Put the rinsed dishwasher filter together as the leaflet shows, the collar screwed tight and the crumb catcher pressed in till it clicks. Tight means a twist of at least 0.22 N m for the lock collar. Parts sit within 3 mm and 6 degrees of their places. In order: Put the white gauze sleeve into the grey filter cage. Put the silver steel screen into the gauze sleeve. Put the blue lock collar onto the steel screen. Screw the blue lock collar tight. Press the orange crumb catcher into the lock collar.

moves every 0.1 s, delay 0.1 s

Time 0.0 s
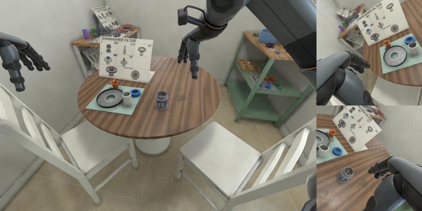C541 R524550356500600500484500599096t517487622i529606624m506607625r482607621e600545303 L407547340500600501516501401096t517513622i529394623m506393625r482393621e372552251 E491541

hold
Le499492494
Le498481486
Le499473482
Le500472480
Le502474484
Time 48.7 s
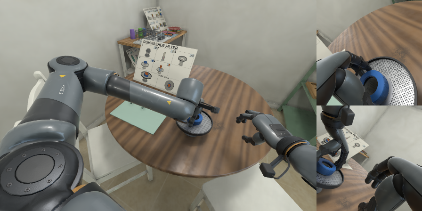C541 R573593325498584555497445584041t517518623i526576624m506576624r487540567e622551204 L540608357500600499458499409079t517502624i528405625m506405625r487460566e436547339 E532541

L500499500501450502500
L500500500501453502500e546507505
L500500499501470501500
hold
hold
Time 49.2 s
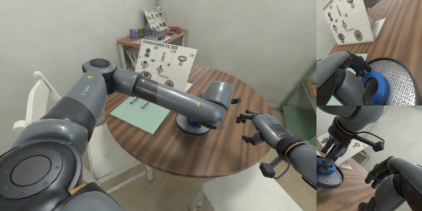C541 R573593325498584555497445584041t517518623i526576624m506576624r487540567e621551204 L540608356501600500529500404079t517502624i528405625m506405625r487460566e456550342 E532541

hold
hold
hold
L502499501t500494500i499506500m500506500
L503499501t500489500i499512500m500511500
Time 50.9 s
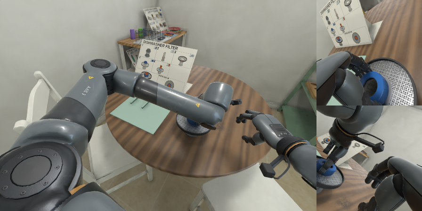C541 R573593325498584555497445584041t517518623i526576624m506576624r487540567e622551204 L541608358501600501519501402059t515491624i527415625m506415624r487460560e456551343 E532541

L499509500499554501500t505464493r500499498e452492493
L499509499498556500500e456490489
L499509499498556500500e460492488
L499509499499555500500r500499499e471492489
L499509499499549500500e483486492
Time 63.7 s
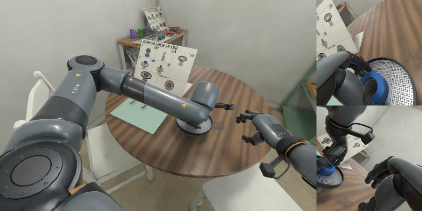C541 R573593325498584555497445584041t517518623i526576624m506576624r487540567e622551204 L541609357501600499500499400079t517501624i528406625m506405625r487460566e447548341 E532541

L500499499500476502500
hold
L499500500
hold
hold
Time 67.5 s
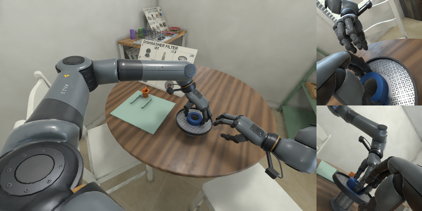C541 R560606336450569553453427550041t517518623i526576624m506576624r487540567e619546230 L541610357500600501421499562059t516492624i527417625m506417624r487458557e444549341 E532541

R490513511501497501500e494510518 L500505501499538501500t504463493r500499499
R492511508e496509512 L500503500499521501500
R494506505e498505506 L500503500500509500500
Re499501503 L500503500500503500500
R499500501
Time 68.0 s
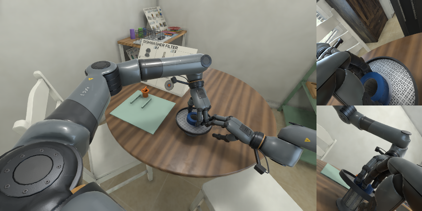C541 R555612340445567550451426546041t517518623i526574624m506576624r487540567e616550238 L541610357500600500466500594059t518492624i527416625m506417624r486457556e458552342 E532541

R500500501
Rt500501500i500501500m500499500
R499502502t500505500i500496500m500495500
R499504504
R499505506i500496500m500495500
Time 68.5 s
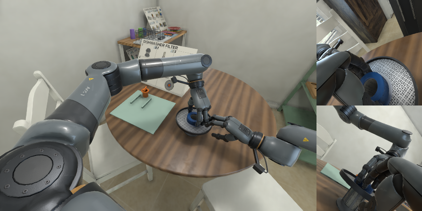C541 R555612340445567551451426545035t517521623i526572624m506573624r487540567e616550239 L541610357500600500467500594059t518492624i527416625m506417624r486457556e459552342 E532541

R499505506t500503500i500497500m500495500
R499503504t500503500i500497500m500495500
Ri500497500m500495500
R500501501t500503500i500498501m500495500
Rt500503501i500497501m500495500 Lt501463493
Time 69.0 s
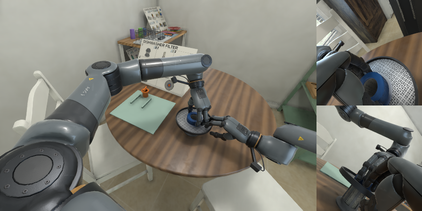C541 R554614342445567550451426545025t517525623i525565624m506566624r487540567e616551241 L541610357500600500467500594059t518492624i527416625m506417624r486457556e459552342 E532541

Rt500503500i500497500m500495500
Rt500504500i499494500m500495500
Rt500505500i499495500m500495500
Ri500495500m500495500
Rt500504500i499494500m500495500
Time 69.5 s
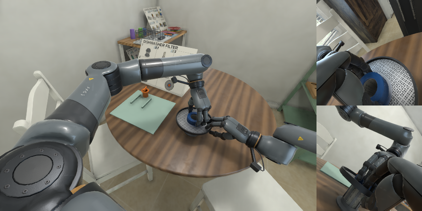C541 R554614342445567550451426546011t517531624i525559625m506558625r487540567e616551241 L541610357500600500467500594059t516492624i527417625m506417624r486457556e459552342 E532541

Rt500505500i499494500m500495500
Rt500501500i499494500m500500499 L500503500500504500500
Rt501508498i500497498m500496498r500500499 L500503500500511500500
Rt501509497r500500498 L500503500499515500500
Rt501512497i500494497m500493498r500500497 L500503500499516501500
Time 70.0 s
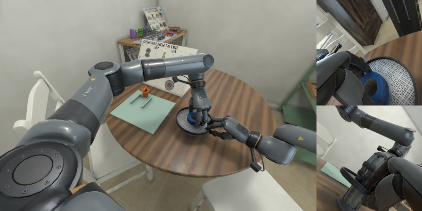C541 R554614342445567550451426545006t517533624i524554625m506555624r487540566e616551241 L541610357501600501476500597059t517493624i527417625m506417624r486457556e461553342 E532541

Rt500512497 L500503499500516501500
Rt499513496i499493498m500492497r500500498 L499502499500516500500
Rt499514496m500492497 L499501499499516500500m500516497
Rt499515495i499492497m500491496r500501498 L499500499499514501500
L499500498500510501500t497462493
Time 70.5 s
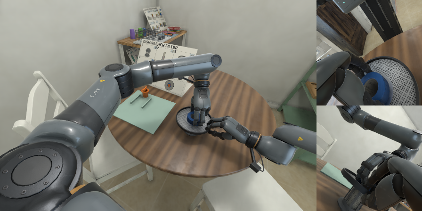C541 R554614342445567550451425545005t518534624i524555625m506555625r487540563e616551241 L541609358501600500501500600059t521493624i527417625m506418625r486457556e468554341 E532541

Rt500517494i499490496
Rt500518494m500490495r500500499 L498500498
L498500498t495462492i499517497m500514496
Lt498466495i499516498m500513497
Rt500508498i500496499m500496499 Lt497484499i500507499m500506499
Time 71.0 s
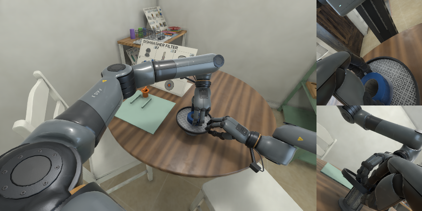C541 R553614342445566550451425545005t518534624i524555625m506555625r487541561e616551241 L542609357500600501505499600059t520494624i527418625m506419624r486457556e470554341 E532541

Rt500499500i500501500m500501500r500500501 Lt501500500i500499500m500499500
Ri500501500 Lt500501500i500498500
Rt500498500i500502500m500502500 L499500499499503500500i500497500m500498500
Rt500498500i500502500m500502500 Lt499501500i500497500m500498500
Rt500496500i500504500m500504500 Lt499502500i500496500m500496500
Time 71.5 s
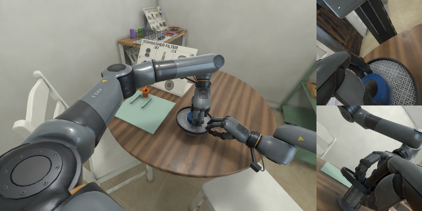C541 R554614342445567551451426546008t518532624i524557625m506557625r487541562e616551241 L541609357500600500507500600064t522497624i527416625m506417625r486457556e470554341 E532541

Rt500492499i501510499m500512499r500500502 Lt497507500i501491500m500489500r500502504
Rt499488499i501515499m500516499r500499503 Lt496506500r500501505
Rt499488500i501515500m500515500r500499504 Lt497502500r500501505
Rt499493500 Lt498498500r500501506
Lr500501505
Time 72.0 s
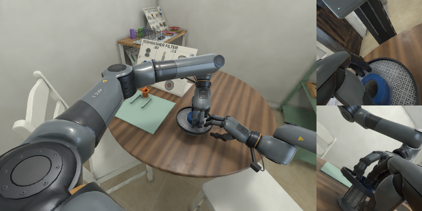C541 R554614342445567550451426546039t517519624i526574625m506574624r487540565e615551241 L541609357500600500508500600080t518503624i528406625m506406625r487459561e470554341 E532541

Rm500501500r500500501 Lr500501504
hold
hold
R503496497 L500494500
R507491494 L499485500
R510487490500501499500 L498475501500498500500
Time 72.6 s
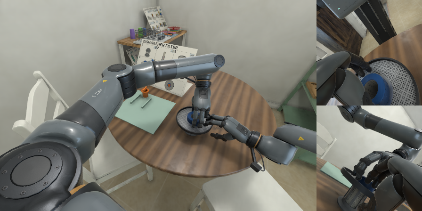C541 R554614342445567550451426546042t517517624i526576625m506576625r487540567e616551240 L541609357500600500508500600079t517501624i528406625m506405625r487460566e470554341 E532541

R511485488499502499500 L496468503500494500500e493483501
R511486489498506499500 L493471506500490500500
R510487489497511498500 L489480509500485500500
R509487490497514497500 L488491511500482500500
R509487490496516497500 L487498513500481500500
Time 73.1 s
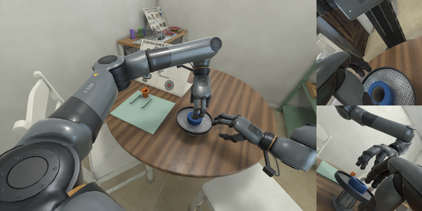C541 R560607337450569553453427550042t517517624i526576625m506576625r487540567e619544231 L539596359500600500497500600079t517501624i528406625m506405625r487460566e464548342 E532541

R509488490496517497500 L486501513500481500500
R509488490496517497500 L486501512500481500500
R508488491495516498500 L487501511500481500500e476495498
R506490492495515498500 L488501511500482500500
R506491491495514498500e503537471 L488501511500483500500
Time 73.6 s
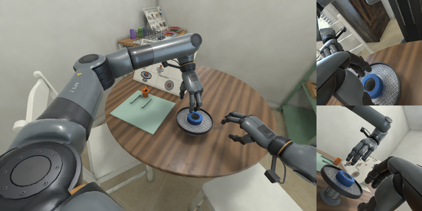C541 R566601332472575559467434568042t517517624i526576625m506576625r487540567e622545214 L532595366500600500462500593079t517501624i528406625m506405625r487460566e452547342 E532541

R509490490495515498500 L488502512500483500500
R510487492496516498500 L487502512500481500500
R510488493496516499500e498521488 L486501512500480500500
R507489494496513500500e498513495 L486501513500481500500
R505492496497509500500e499505499 L486502513500481500500
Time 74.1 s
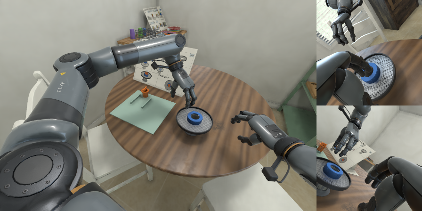C541 R571595327492582556489443581042t517517624i526576625m506576624r487540567e622561203 L524596373500600500430500572079t517501624i528406625m506405625r487460566e441545340 E532541

R503496497499506499500 L486502512500480500500
R502498499500503499500 L486502512500480500500
L487501512500481500500
L487501513500481500500
L487502513501481500500e483493491
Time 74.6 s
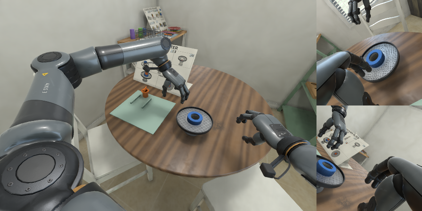C541 R573593325498584555497445584042t517517624i526576625m506576625r487540567e621563202 L517597379500600500409500542079t517501624i528406625m506405625r487460566e430543336 E532541

L486502512501480500500e484491491
L486501512500480500500
L486501512500480500500
L487501513500481500500
L487502512500481500500
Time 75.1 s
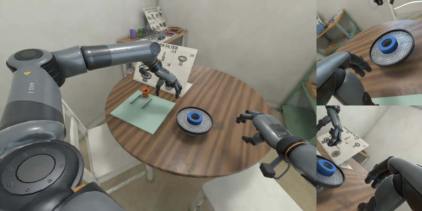C541 R573593325498584555497445584042t517517624i526576625m506576624r487540567e621563202 L510598387500600500400500506079t517501624i528406625m506405625r487460566e422540331 E532541

L487502512501481500500
L486501512501481500500
L486501512500480500500
L487502512500480500500
L487502513500481500500
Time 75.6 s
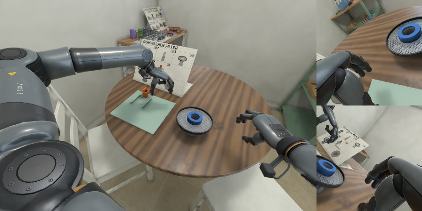C541 R573593325498584555496445584042t517517624i526576625m506576624r487540567e621562202 L503598393500600500405500470079t517501624i528406625m506405625r487460566e416538327 E532541

L487502512500481500500
L486501513501480500500
L486501512501480500500
L487502512500481500500
L487502513500480500500
